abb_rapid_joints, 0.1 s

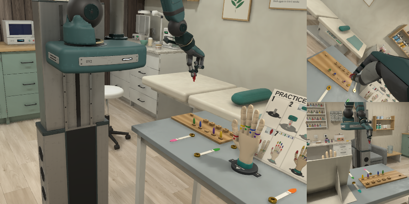R joints -90 32 126 -19 0, 45 502 302, 0 5 -100, 0 100 5, 0, tips 15 37 124, 17 52 126, 6 44 69. Torso joints 870. Base. Camera 1036 -376 587, -79 53 -31, 55 84 5
MoveAbsJ [-90.0,32.4,126.3,-18.7,0.0], vmax, fine, tool0;
g_MoveTo 0.0;
Set_thumb [15.2,37.2,124.3];
Set_index [16.7,51.6,125.7];
Set_middle [6.4,43.7,68.7];
Set_torso [870.2];
Set_base [0.0,0.0,0.0];

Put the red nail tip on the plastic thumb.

MoveAbsJ [-90.0,32.4,126.2,-18.6,0.0], vmax, fine, tool0;
g_MoveTo 0.6;
Set_thumb [15.1,40.6,123.5];
Set_index [16.6,48.0,124.8];
Set_middle [6.4,43.7,69.2];
Set_base [13.9,0.0,0.0];
